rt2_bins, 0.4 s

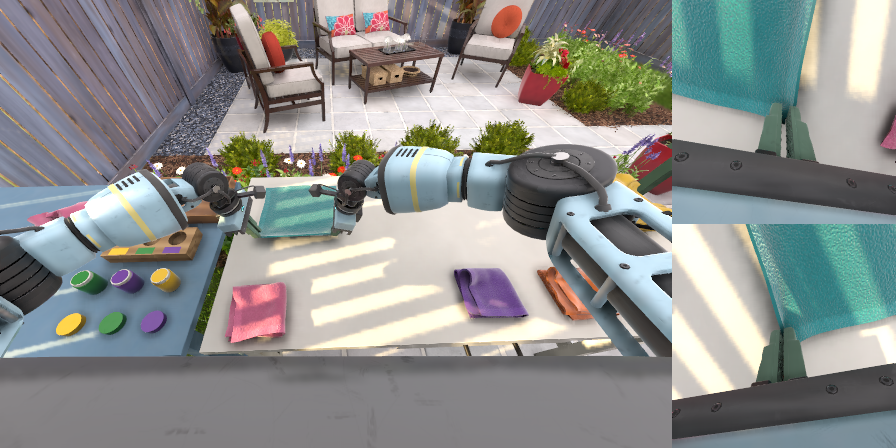R 559 3 831, 7 25 -97, 100 -3 7, 3. L 554 230 831, 7 -24 -97, -100 -3 -7, 7. Base. Head 0 52. Camera 162 0 1361, 62 0 -78, 0 -100 0

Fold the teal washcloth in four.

0 127 102 134 127 119 158 248 103 99 134 127 120 150 242 128 128 128 128 128
